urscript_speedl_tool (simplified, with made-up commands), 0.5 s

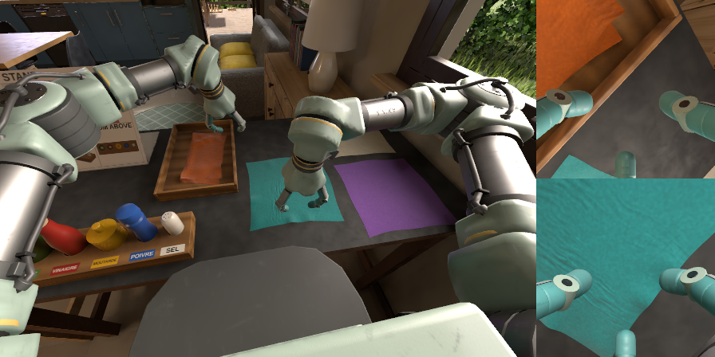R 74 409 295, -1 99 13, 16 13 -98, 60, tips 0 -38 147, 33 19 147, -33 19 147. L -126 364 569, 10 91 40, 1 -41 91, 60, tips 0 38 147, 32 -19 147, -33 -19 147. Base. Head -10 48. Camera 471, 0 75 66, 100 0 0

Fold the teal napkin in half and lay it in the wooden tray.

right: speedl(in_tool([0.005, -0.002, 0.024, 0.01, 0.00, 0.04]), a=5)
right: rq_move(148)
right: set_thumb([0.000, 0.000, 0.000])
right: set_index([0.000, 0.000, 0.000])
right: set_middle([0.000, 0.000, 0.000])
left: speedl(in_tool([-0.152, -0.055, 0.019, 0.13, 0.10, -0.10]), a=5)
left: rq_move(148)
left: set_thumb([0.000, 0.000, 0.000])
left: set_index([0.000, 0.000, 0.000])
left: set_middle([0.000, 0.000, 0.000])
set_base([0.000, 0.000, 0.000])
set_head([0.00, 0.00])
